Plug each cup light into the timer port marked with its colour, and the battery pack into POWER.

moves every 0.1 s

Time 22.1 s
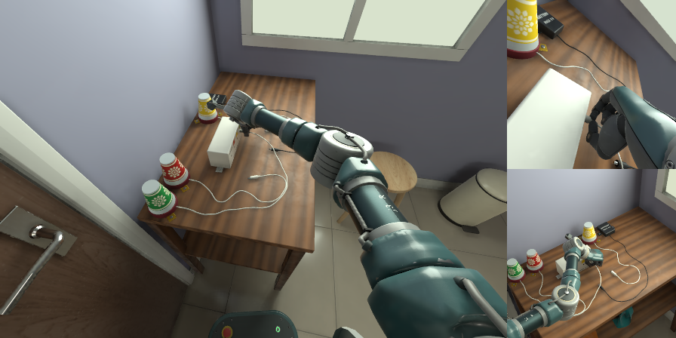C552 R494638404500600500531500595000t514541606i519554609m507545563r489543556l478542551e542579318

R500499498501497500500
R500499498
R499499498500499500500
hold
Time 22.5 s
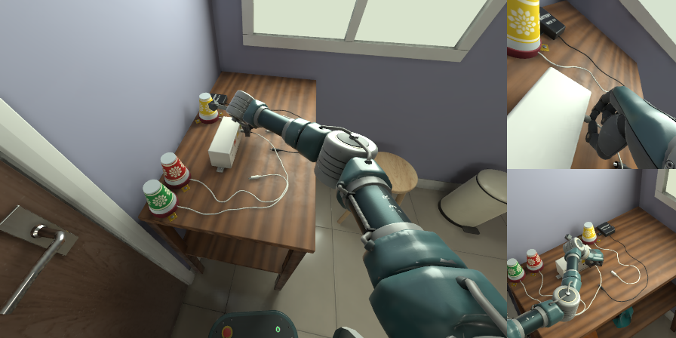C552 R495638404500600500529500596000t515541606i519554609m507545563r489543556l478542551e545579318

hold
R497499499i507472475
R497499499t505519485i505479482m500499503r500499502l501499501
Rt503502495i501497494m500498507r500499503l501498505
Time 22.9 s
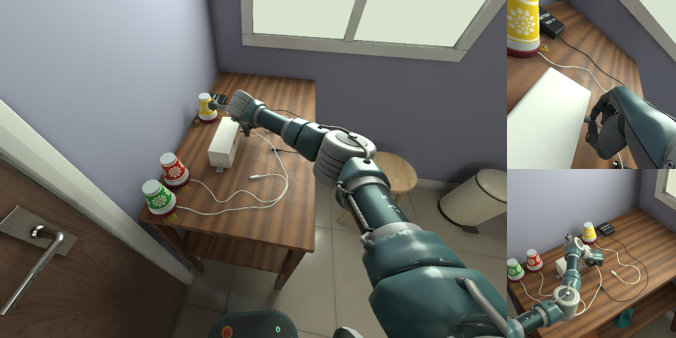C552 R495639404500600500529500596000t515541606i519554608m507544564r490543557l478541552e544579318

Rt502488501i499511499m499499506r501498508
R498497498t502486502i498513500m499500505r500499505
R499494498t501485503i498513501l500500502
R504488498500498500500t500494500i499505500m500500502r500500502l500500502
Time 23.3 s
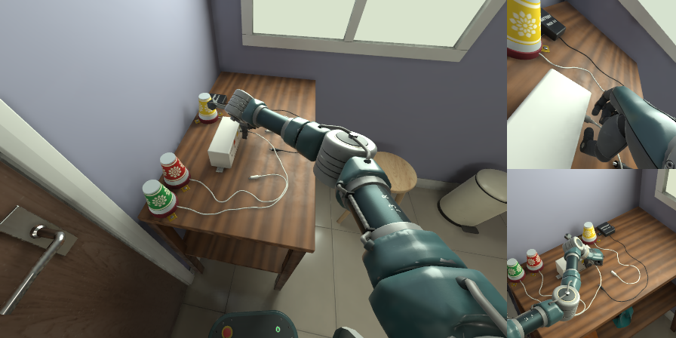C552 R495637404500600500528500596015t517526607i517568608m506544571r490541563l478540556e544579318

R509482496500497500500t500500499m500500504
R519480491500496500500i500499500r500500502l500500502
R529485485500496500500r500500502e541500494
R538492480500495500500i500499500e549504489
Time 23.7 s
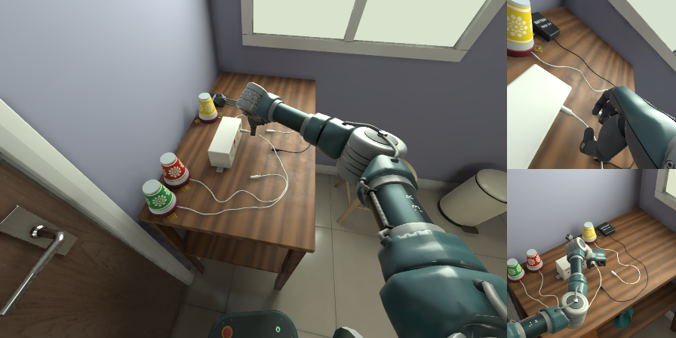C552 R502631401500600500524500597014t517527606i517568608m506544574r490541565l478540559e556577318

R541499476500495500500r500499501l501499501
R540504476500495500500
R535507478500496500500
R527508482499496500500
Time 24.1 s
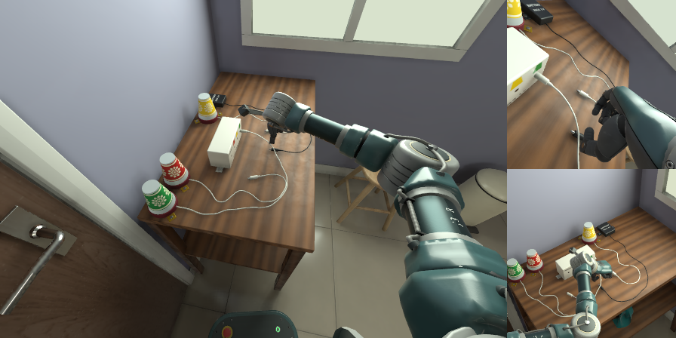C552 R519632391500600501517499599013t517527606i517567607m506544574r490540566l479539560e575578311

R520507486499497500500
R511507491
R505505495500499500500
R501502498
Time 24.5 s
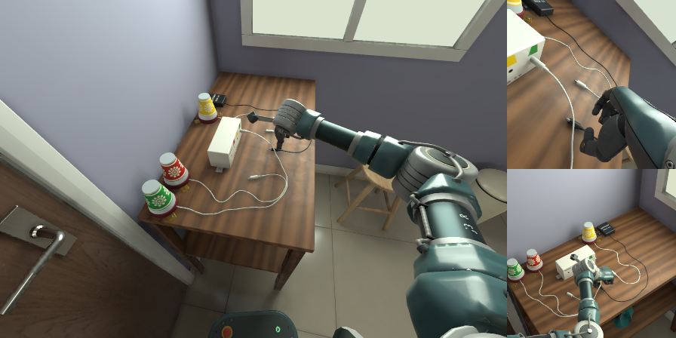C552 R523635388500600500514500599013t517527606i517567607m506544574r490540566l479539560e582579307

hold
hold
hold
R499503499500497500500
R498507500500494500500
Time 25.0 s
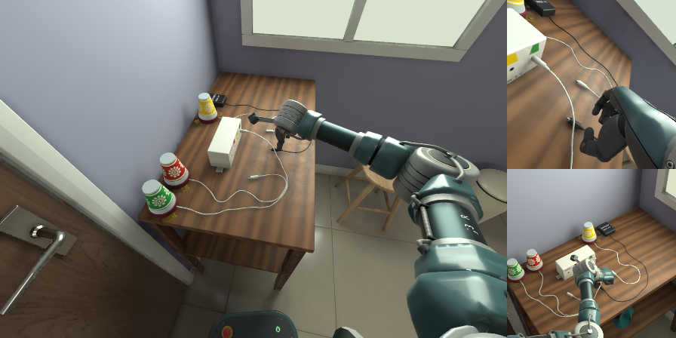C552 R524635388499600500512500599013t517527606i517567607m506544574r490540566l479539560e582579307

R499513499500490499500
R498516499500487499500
R499519499500485500500
R499520499500485500500
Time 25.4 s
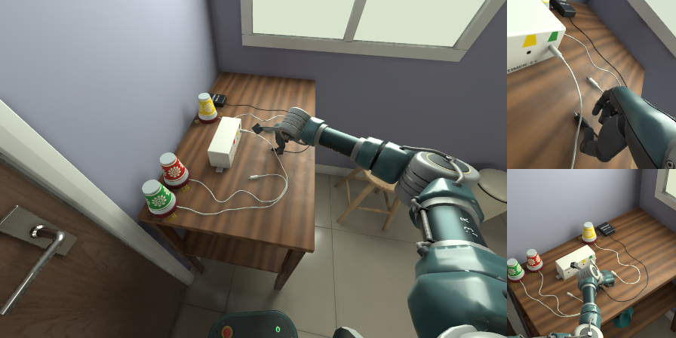C552 R523642388500600500496500600013t517527606i517567607m506544574r490540566l479539560e583581306

R499518500501487500500
R499513499501489500500
R499508499500493500500
R499504499500496500500
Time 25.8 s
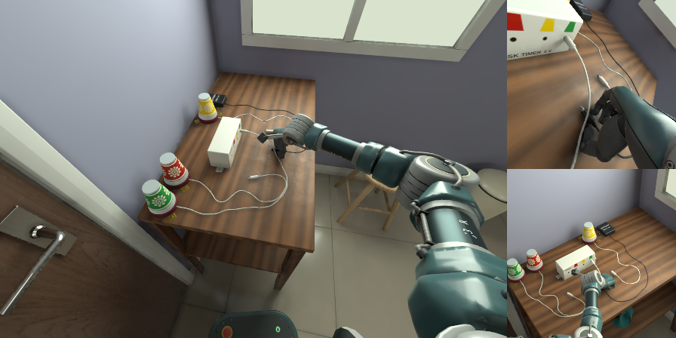C552 R523648388500600500480500598013t517527606i517567607m506544574r490540566l479539560e584582305

R499501499
hold
R500500498500500500500
hold
R499500499
Ri500499501
Rt500504500i500496501
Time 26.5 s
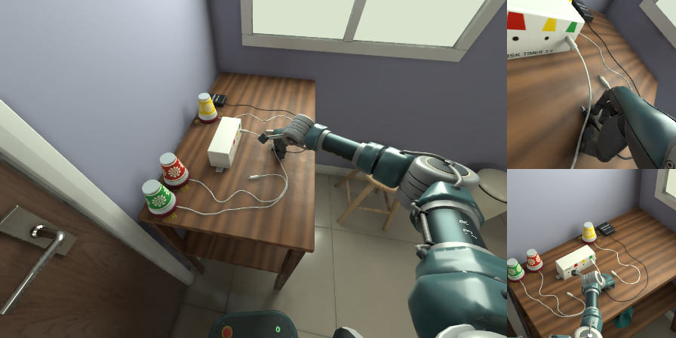C551 R523648388500600500479500598013t517527606i517567607m506544574r490540566l479539560e584583305

R499500499500502500500
Rt500504500i501495500
Ri501495500
Rt500502500i501495500
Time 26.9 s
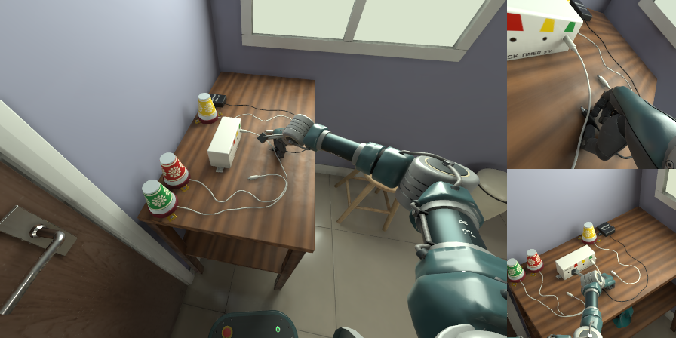C551 R523648389500600500480500598006t517532606i518562608m506544574r490540566l479539560e584583305

Rt500502500i500495500
Rt500503500i500495500
Rt501503498i501496498
R502500499t502515491i503486491m500500497r500500497l500500498
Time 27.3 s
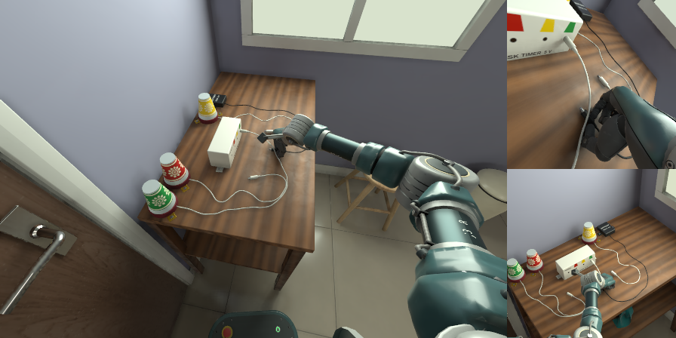C551 R523648389500600500480500598003t517533607i518558608m506544574r490540566l479539560e584583305

R506499501t503524483i505478483
R511497503t504525483i505478483m500500497r500500497l501500497
R514497504t503521487i504481487m500500497r500500497l501501497
R511495502t503517491i503484491m500500497r500500497
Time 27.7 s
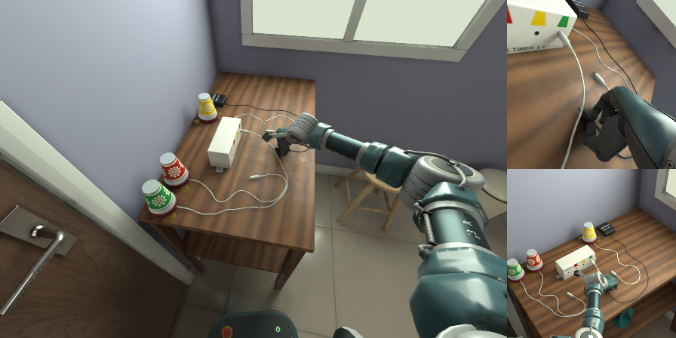C552 R526648389500600500480500598000t517537604i519556606m506544571r490540563l479539557e586582304

R505490500t502513493i503487493m500500497r500500497l500500498
R499482499500502500500t502512494i502487494m500500497r500500497l500500498
R496474498500505500500t502513493i503487493m500500497l500500498
R490466494500508501500m500500497r500501497l500501498
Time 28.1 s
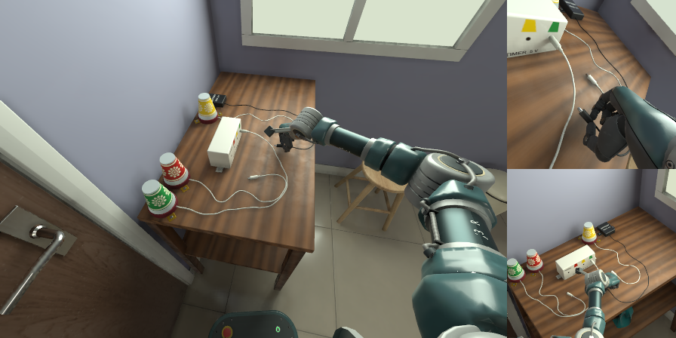C552 R528642390500600500483500599000t517536606i519556607m506544566r490540559l479540553e587579304

R481461488500509501500
R471465482500509501500m500501498l500501498
R461475476500508500500t503517490i504484490m500501498r500501499
R455489472500508501500t503519488i504482488l500501499
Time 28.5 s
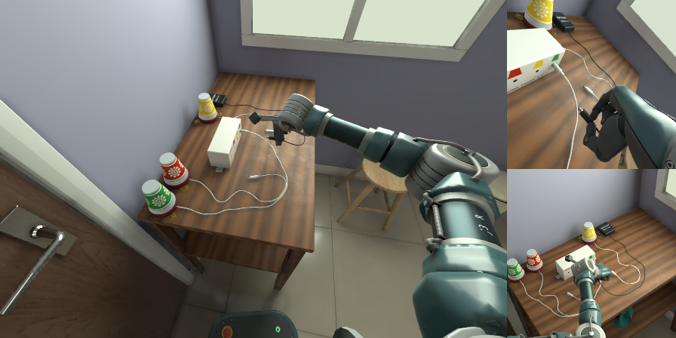C551 R520629385498600500494500600000t517536606i519556607m506544564r490541557l478541551e585576306

R452502471500509501500t504522485i505480485r499502499
R456512473499509501500t504525483i505477483
R461518477499508500500
R470520484500508500500t503521487i504481487m500501499r500501499
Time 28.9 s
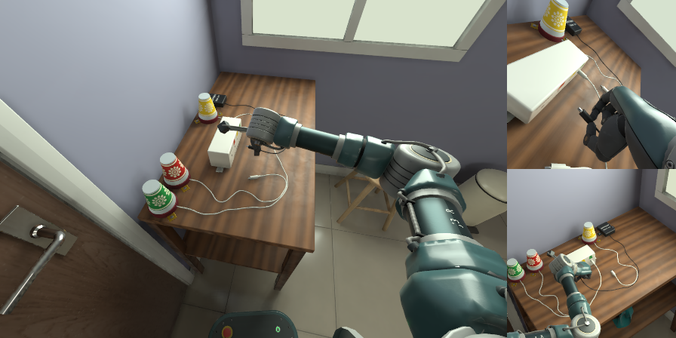C551 R501632373497600500508500600000t517536606i519555607m506545563r490543556l478542551e575580311

R478521490500507501500t503517490i503484490l500501499
R486516495500505501500t503515492i503486492
R493510498500503500500
R497504499l501499501
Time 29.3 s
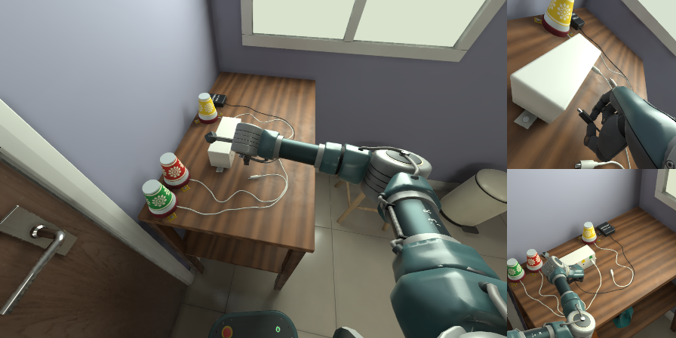C552 R494639371496600500515500599000t516536607i519555608m506546562r490543555l478543550e569584312

hold
hold
hold
R495499501500493501500
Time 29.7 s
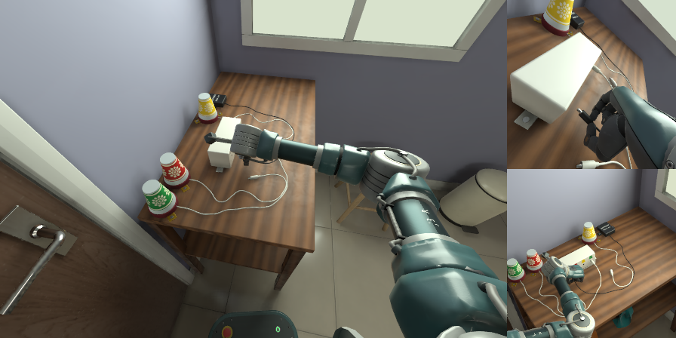C552 R494639371497600501516500599000t516536607i519555608m506546562r490543555l478542551e568585312

R492499502500487501500
R490499502500489500500
R490500501
R490500500e492505501
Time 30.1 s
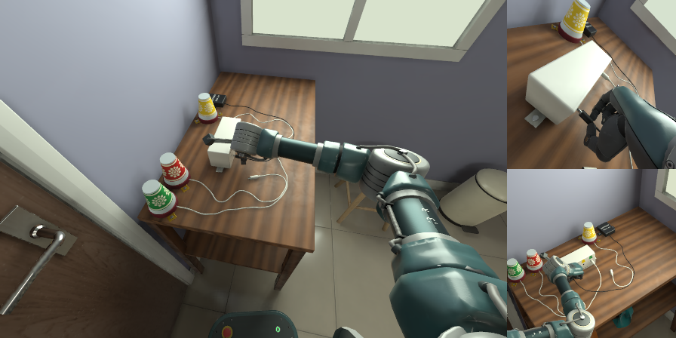C552 R490639372496600500503500600000t516536607i519555608m506546562r490543555l478542551e568584312

R491500500
R493499500501502500500
R492499499501504500500
R491499498500504500500t505519489i504483489m500499501
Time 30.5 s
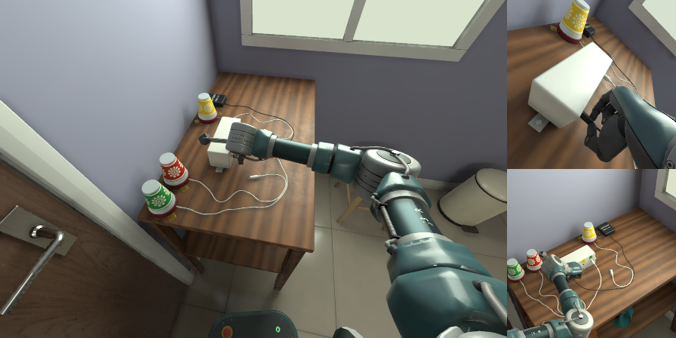C551 R488639372496600501507500600000t515536607i519555608m506546562r490543555l478542551e565585313

R490499498500503500500t505521486i504481486
R489498498t506524484i505479484
R488498498t507526481i506477481
R487498498t508528478i506474478
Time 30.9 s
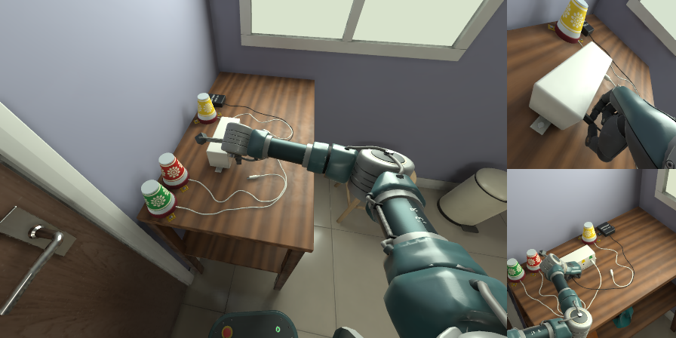C551 R487639372497600500509500600000t514536606i519555608m506545563r490543555l478542551e562585313

R487498498t508529477i507474477
hold
Rt509529477i507473477
hold
hold
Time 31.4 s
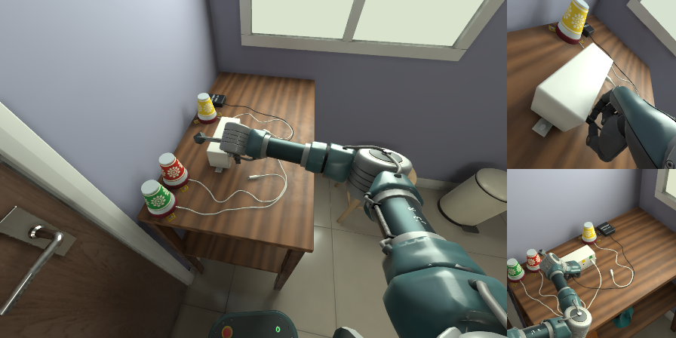C552 R486639372496600501510500600000t513537606i519556608m506545563r490543555l478542551e561585313

R494499498500497501500
R498499498500495501500
R500499499
R500499499
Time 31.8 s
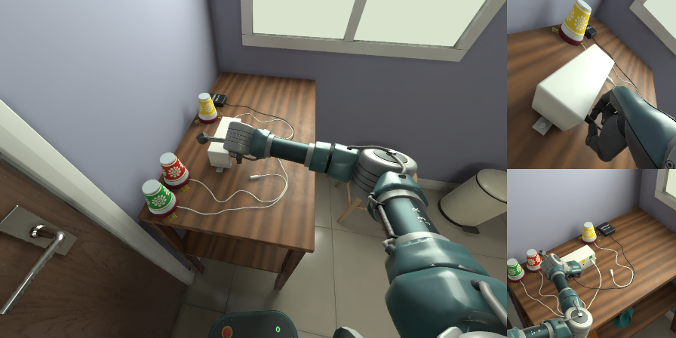C552 R487639372495600500506500600000t514538606i519556608m506545563r490543555l478542551e564585313

hold
R499499498
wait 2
R498499499t507526480i506475479m500500501r500499501l500500501
R497499499t505513490i503487490m500499505r500497503l500500503
